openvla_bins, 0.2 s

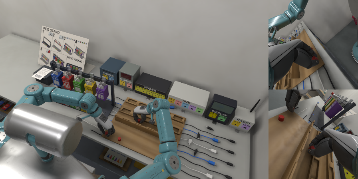R 30 184 1120, -5 72 70, -84 -41 36, 9, tips 15 36 124, 22 59 125, 4 60 125. L -156 243 1048, -5 71 70, -91 -32 26, 9, tips 16 -35 124, 21 -59 125, 4 -59 125. Base. Camera 948, 5 -71 -70

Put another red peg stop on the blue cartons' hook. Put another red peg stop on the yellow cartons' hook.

129 111 111 129 129 127 0 128 128 128 128 128 128 128 128 128 129 110 113 129 129 127 0 128 128 128 128 128 128 128 128 128 128 128 128
